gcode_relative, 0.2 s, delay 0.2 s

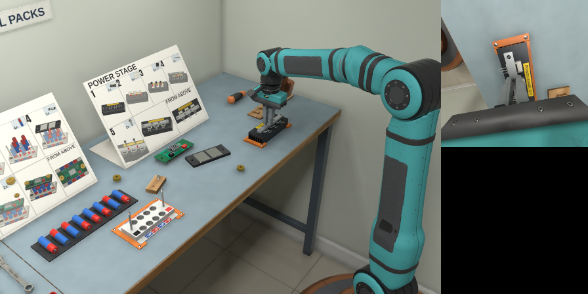R 615 232 62, 0 0 -100, 71 71 1, 8. Camera -718 566 850, 83 -10 -55, -13 -99 -1

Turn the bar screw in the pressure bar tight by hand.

G91 G1 X0.1 Y0.7 Z0.0 A0.0 B0.2 C-23.5 S0.0
